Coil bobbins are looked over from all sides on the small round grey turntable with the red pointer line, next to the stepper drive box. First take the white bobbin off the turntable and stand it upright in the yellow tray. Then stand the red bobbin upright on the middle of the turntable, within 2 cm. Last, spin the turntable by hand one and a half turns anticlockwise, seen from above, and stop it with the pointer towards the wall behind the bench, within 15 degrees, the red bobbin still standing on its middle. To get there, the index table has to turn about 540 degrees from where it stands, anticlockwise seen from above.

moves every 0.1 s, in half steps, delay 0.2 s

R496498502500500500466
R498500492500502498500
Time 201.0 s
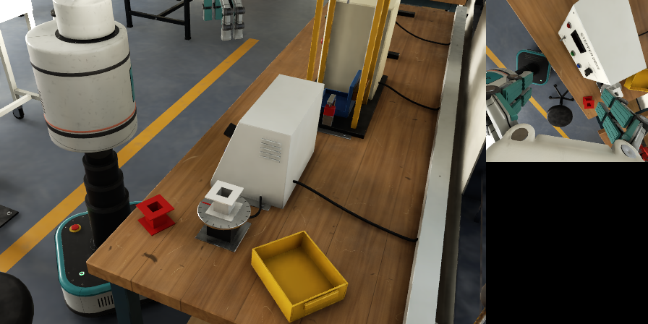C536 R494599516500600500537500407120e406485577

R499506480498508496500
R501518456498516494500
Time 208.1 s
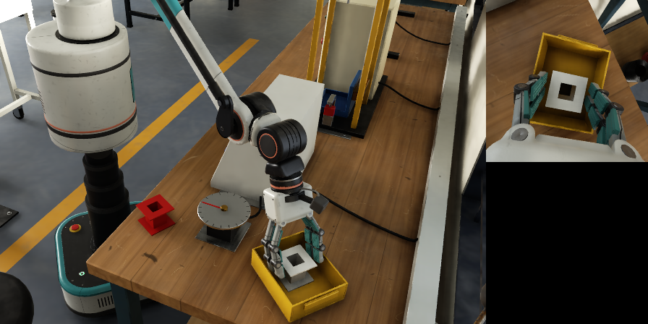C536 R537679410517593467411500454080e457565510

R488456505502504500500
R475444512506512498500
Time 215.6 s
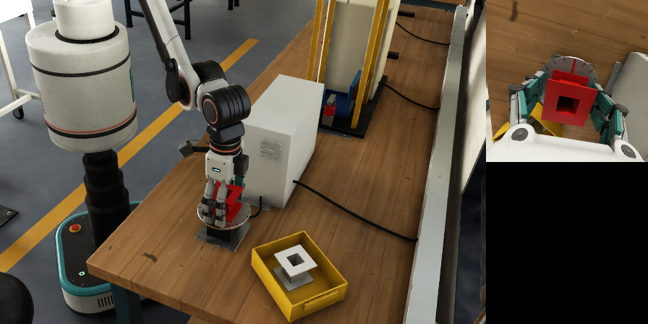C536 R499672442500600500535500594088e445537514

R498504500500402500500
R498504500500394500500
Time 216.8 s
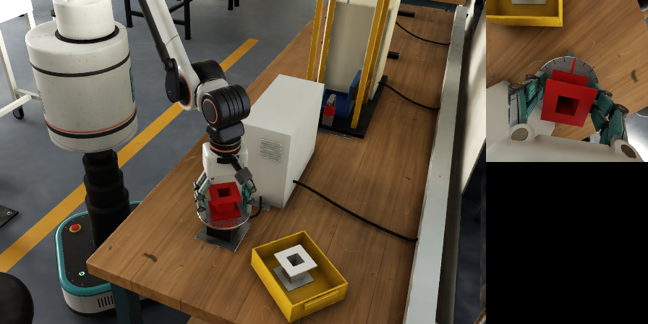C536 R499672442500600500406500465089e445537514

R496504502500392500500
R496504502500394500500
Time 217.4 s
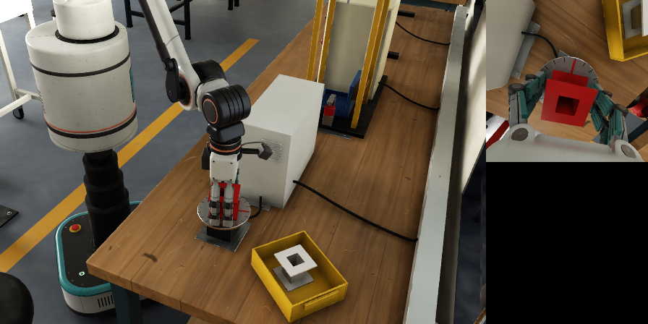C536 R499672442500600500501500400089e445537514

R496504500500396500500
R496504500500408500500
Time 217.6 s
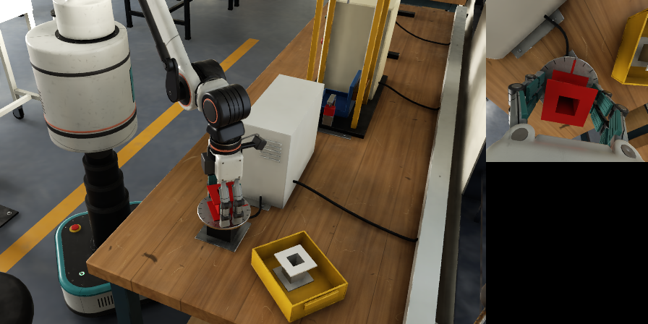C536 R499672442500600500541500409089e445537514

R496504500500426500500
R498504500500448500500
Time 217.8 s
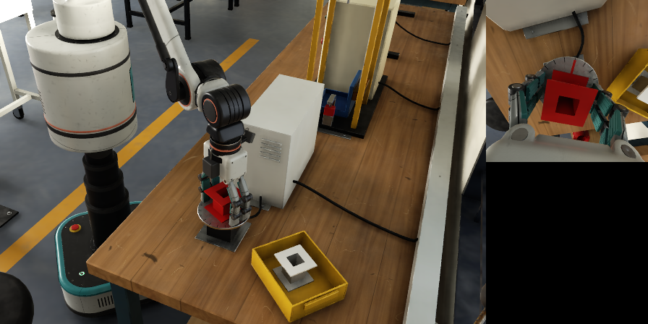C536 R499672442500600500572500431089e445537514

R498504500500466500500
R498504500500482500500
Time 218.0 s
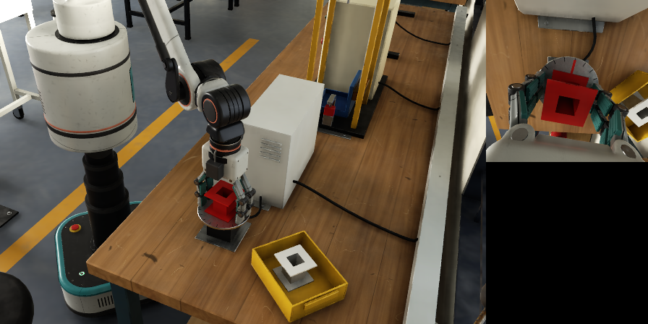C536 R499672442500600500587500451088e445537514

hold
hold
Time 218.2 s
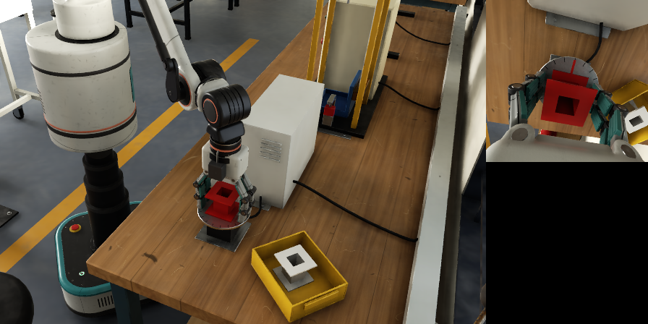C536 R499672442500600500592500460088e445537514

R496498500500500500521
R496496500500500500527
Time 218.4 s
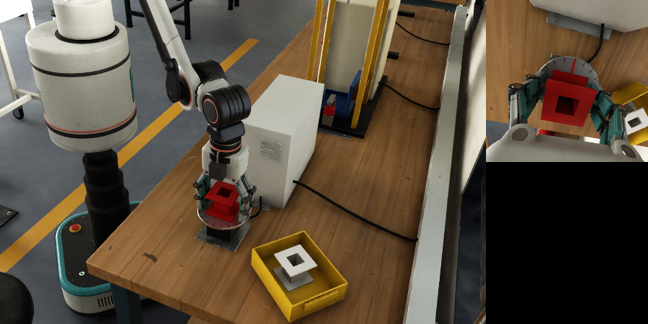C536 R499672442500600500592500461089e445537514

hold
R498494502
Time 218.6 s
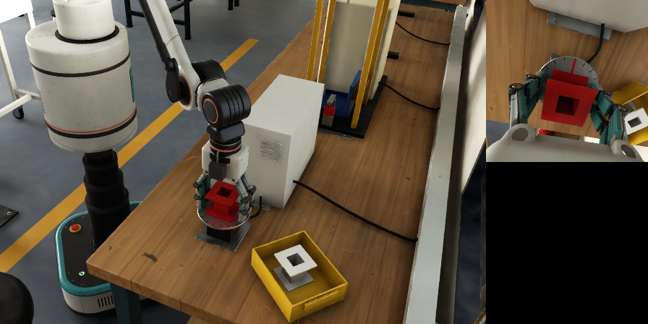C536 R499672442500600500592500461092e445537514

hold
R496494502500506500500
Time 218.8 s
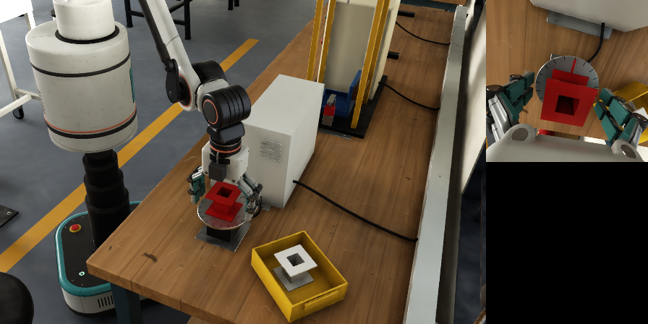C536 R499672442500600500592500461116e445537514

R496496502500528500500
R498498500500556500500
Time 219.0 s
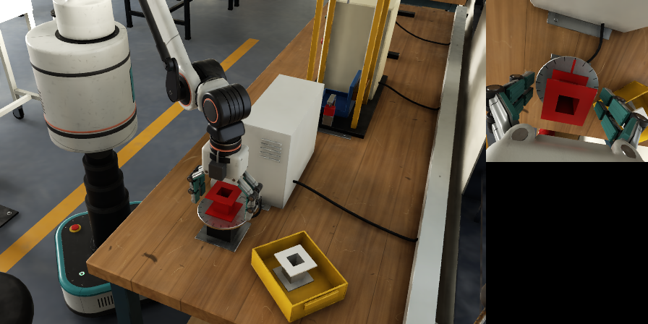C536 R499671442500600500592500460116e445537514

R498498500500582498500
R498496500500598498500
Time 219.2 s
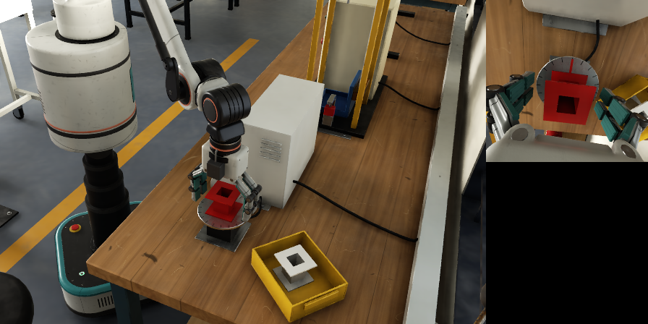C536 R499671442500600500585500447116e445536514

R496496502500604500500
R498496502500606500500
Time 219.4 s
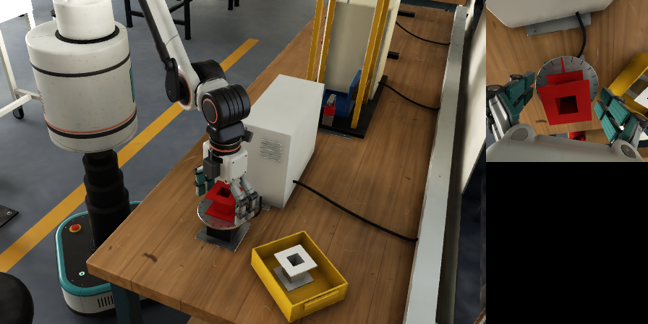C536 R499671442500600500562500422116e445537514

R498498502500606500500
R498498500500606500500
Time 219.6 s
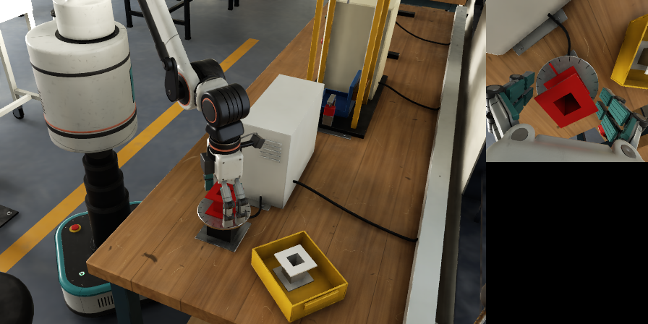C536 R499671442500600500526500404116e445536514

R498496500500606500500
R498496500500606500500
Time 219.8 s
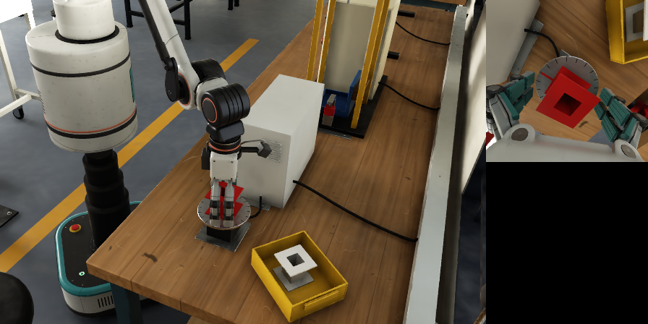C536 R499671442500600500486500401116e445536515

R498496502500606500500
R498498502500604500500
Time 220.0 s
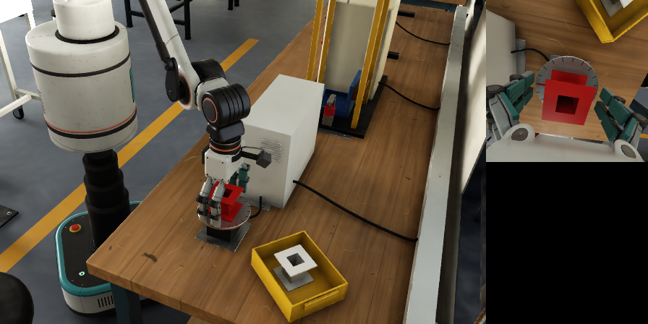C536 R499671442500600500447500415116e445536515

R496498500500604500500
R496496500500606500500
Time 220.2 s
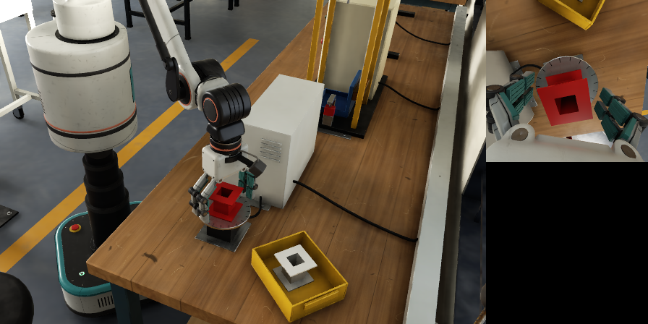C536 R499671442500600500418500443116e445536515

R498496500500606500500
R498496502500606498500
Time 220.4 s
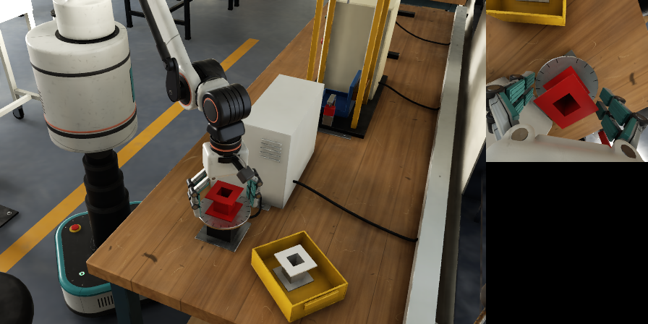C536 R499671442500600500402500480116e445537515

R498498502500606498500
R496496502500606500500
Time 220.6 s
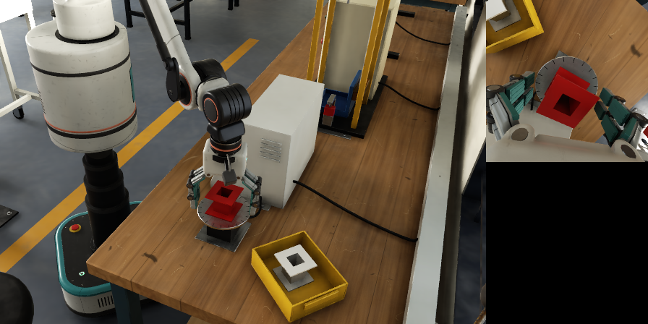C536 R499671442499600500402500521116e445537515

R498496500500604500500
R498498500500606500500
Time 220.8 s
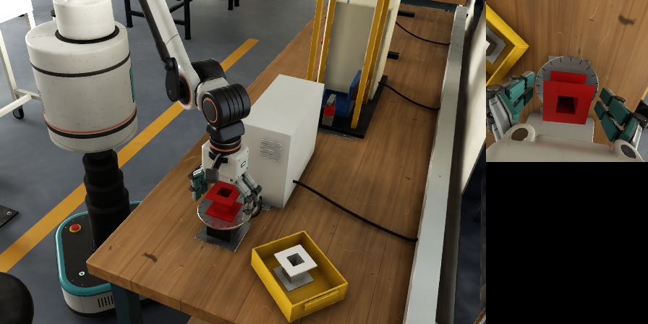C536 R499671442500600500419500558116e445536515

R498498500500606500500
R498496502500602500500
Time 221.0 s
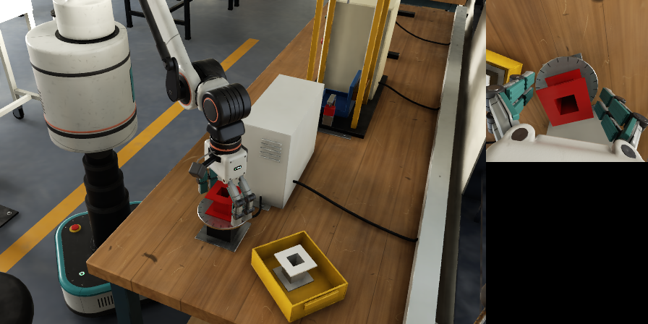C536 R499671442500600500448500586116e445536515

R496496502500590500500
R496496502500574500500
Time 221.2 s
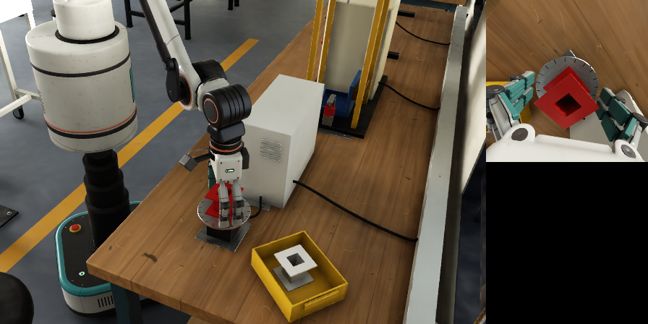C536 R499671442499600500487500599116e445537514

R498496500500552500500
R498498500498532500472
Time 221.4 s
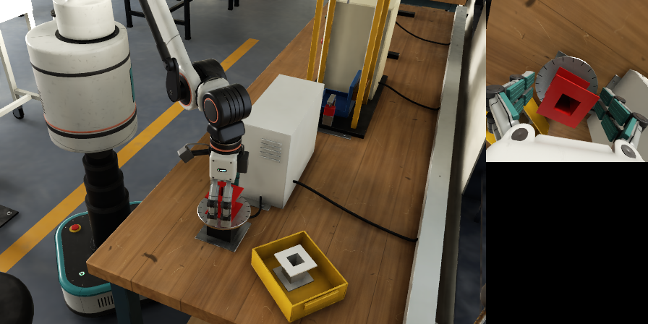C536 R499671442499600500519500598116e445537514

R498502500498514500500
R498504502
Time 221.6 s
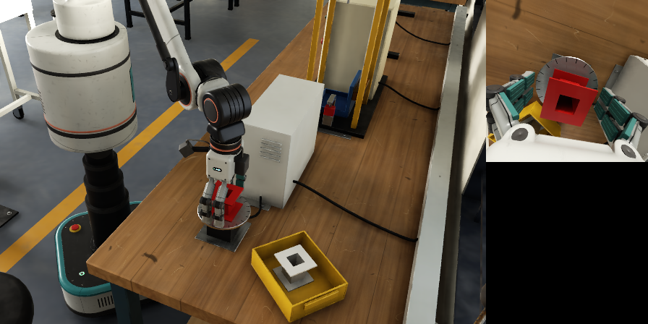C536 R499671442499600500536500593116e445537514

hold
R496504500
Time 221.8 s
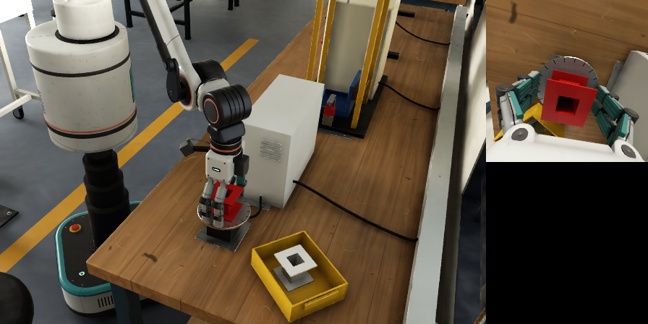C536 R499672442499600500540500592093e445537514

R498504500500500500500
hold
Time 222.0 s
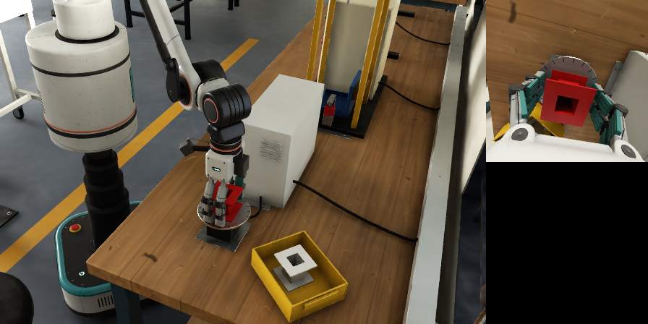C536 R499672442500600500539500592088e445537514

hold
hold
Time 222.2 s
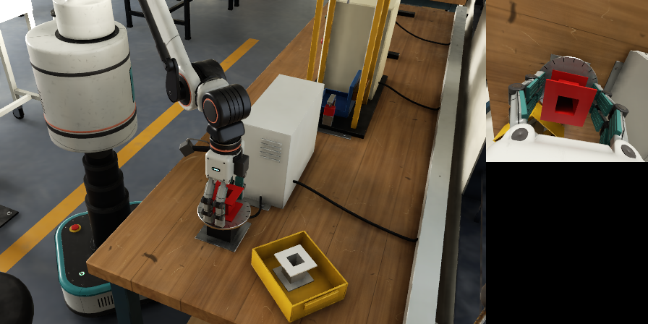C536 R499672442500600500540500592088e445537514

R498504500500472500500
R498504500500440500500
R498504500500416500500
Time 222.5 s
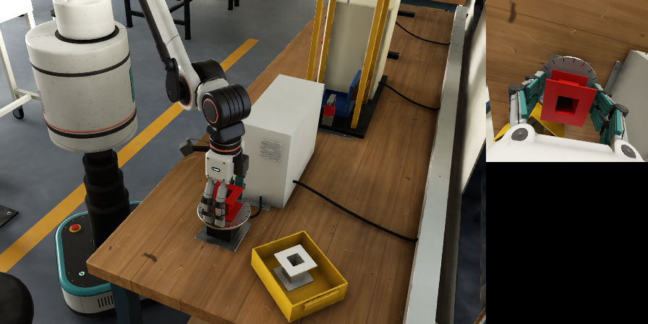C536 R499672442500600500540500592088e445537514

R498504500500400500500
R498504500500394500500
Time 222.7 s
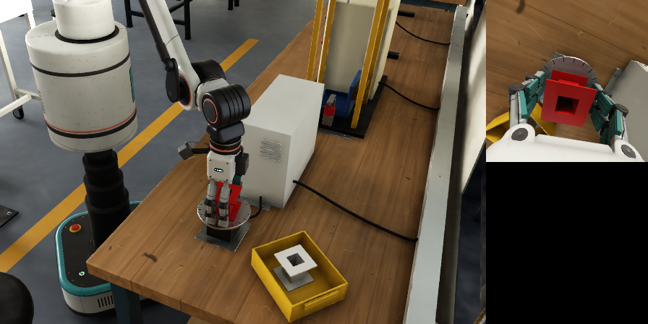C536 R499672442500600500519500598088e445537514

R498504500500392500500
R498504500500392500500
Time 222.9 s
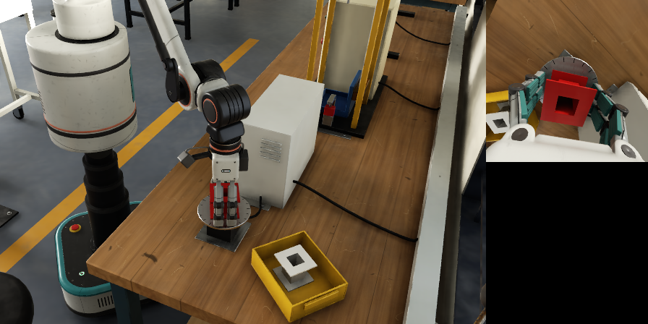C536 R499672442500600500482500598088e445537514

R498504500500392500500
R498504502500392500500
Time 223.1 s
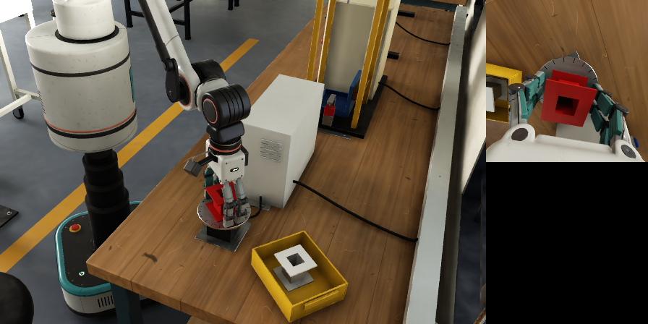C536 R499672442500600500445500583088e445537514

R498504502500392500500
R498504502500392500500
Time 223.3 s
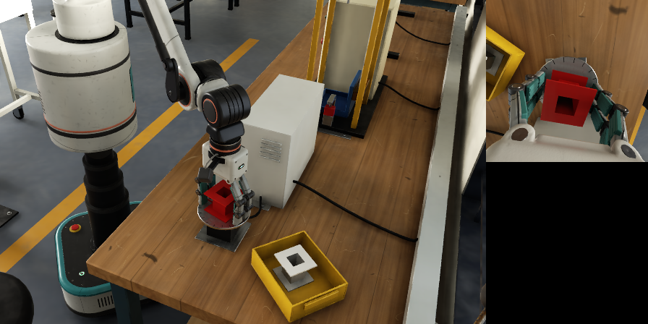C536 R499672442500600500416500554088e445537514

R498504502500392500500
R498504502500392500500
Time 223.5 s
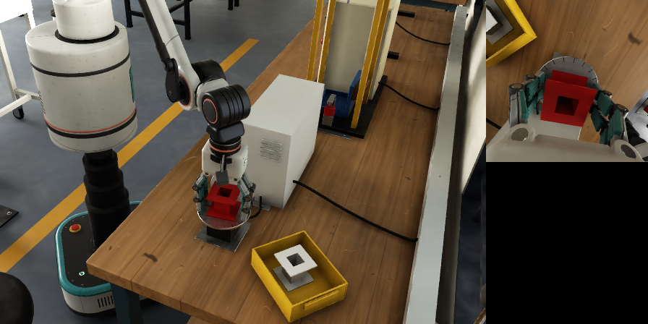C536 R499672442500600500401500516088e445537514

R498504502500392500500
R498504502500392500500
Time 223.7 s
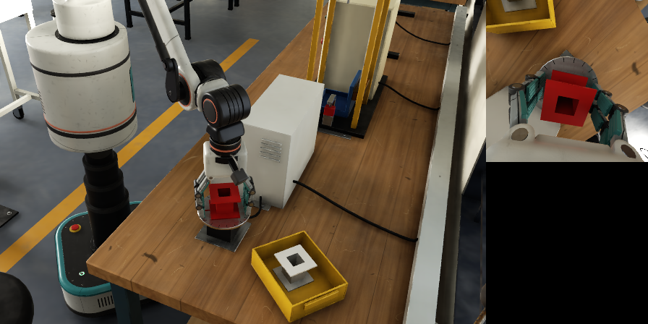C536 R499672442500600500403500476088e445537514

R498504502500392500500
R496504502500392500500
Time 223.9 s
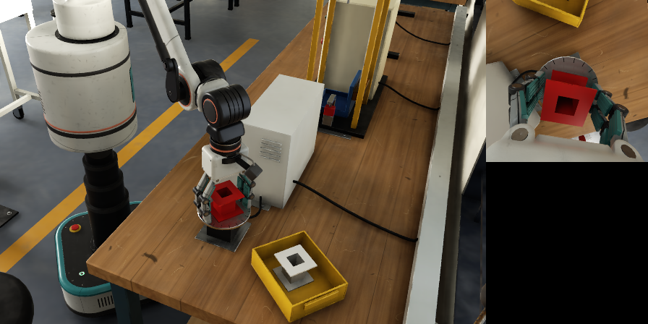C536 R499672442500600500421500439088e445537514

R496504502500392500500
R496504502500392500500
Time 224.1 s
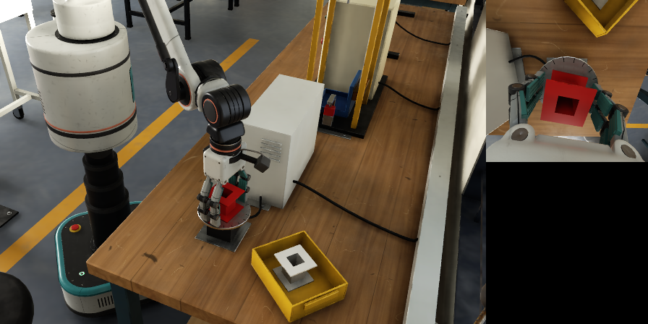C536 R499672442500600500451500413088e445537514

R496504502500392500500
R496504502500392500500
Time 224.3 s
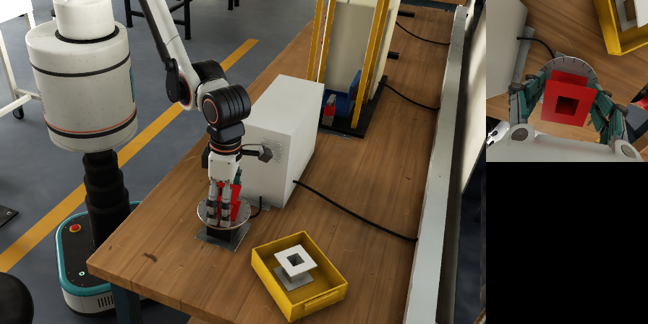C536 R499672442500600500490500400088e445537514

R496504502500396500500
R496504502500408500500
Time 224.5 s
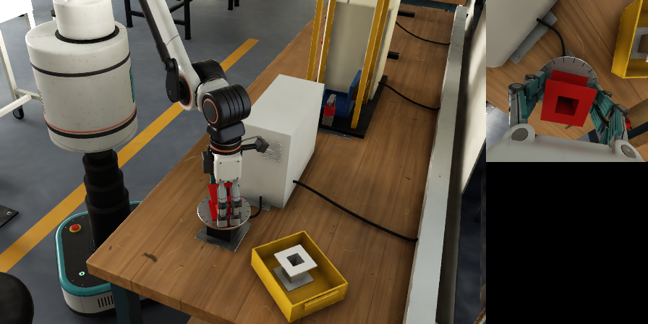C536 R499672442500600500531500405088e445537514

R496504502500424500500
R496504502500446500500
